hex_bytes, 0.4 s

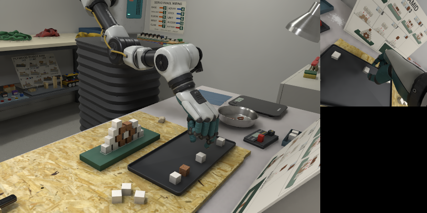R 125 323 631, 0 100 1, 75 1 -66, 15, tips 15 26 125, 16 68 126, 6 44 74, -10 41 66, -22 39 60. Base. Camera 399, 2 35 94, 100 -6 0

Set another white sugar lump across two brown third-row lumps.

81C82C890800800800D7C800800800800800800800800800800800800800800800800800800
